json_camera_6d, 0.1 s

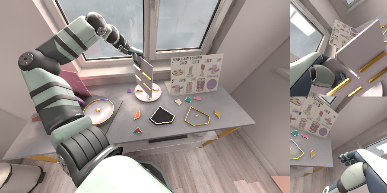R 437 56 258, 0 64 77, 56 -63 53, 81, tips 13 -10 103, 18 89 104, 3 90 105, -11 90 102. L -32 -175 549, 16 72 68, -78 51 -35, 1, tips 13 -38 103, 19 -50 105, 3 -53 106, -10 -54 102. Base. Head 34 50. Camera 622, 0 -64 -77
{"right": {"position": [0.437, 0.056, 0.258], "rotation": [-0.826, -0.432, 0.362, 0.564, -0.633, 0.531], "gripper": 0.081, "thumb": [0.013, -0.010, 0.103], "index": [0.018, 0.089, 0.104], "middle": [0.003, 0.090, 0.105], "ring": [-0.011, 0.090, 0.102]}, "left": {"position": [-0.032, -0.175, 0.549], "rotation": [0.600, 0.474, -0.644, -0.783, 0.510, -0.355], "gripper": 0.001, "thumb": [0.013, -0.038, 0.103], "index": [0.019, -0.050, 0.105], "middle": [0.003, -0.053, 0.106], "ring": [-0.010, -0.054, 0.102]}, "base": [0.000, 0.000, 0.000], "head": [0.598, 0.872]}

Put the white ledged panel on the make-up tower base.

{"right": {"position": [0.437, 0.056, 0.258], "rotation": [-0.826, -0.432, 0.362, 0.563, -0.632, 0.532], "gripper": 0.081, "thumb": [0.013, -0.010, 0.103], "index": [0.018, 0.089, 0.104], "middle": [0.003, 0.090, 0.105], "ring": [-0.011, 0.090, 0.102]}, "left": {"position": [-0.011, -0.186, 0.592], "rotation": [0.444, 0.562, -0.698, -0.888, 0.380, -0.259], "gripper": 0.000, "thumb": [0.015, -0.053, 0.095], "index": [0.018, -0.041, 0.102], "middle": [0.003, -0.052, 0.106], "ring": [-0.010, -0.053, 0.102]}, "base": [0.000, 0.000, 0.000], "head": [0.598, 0.872]}
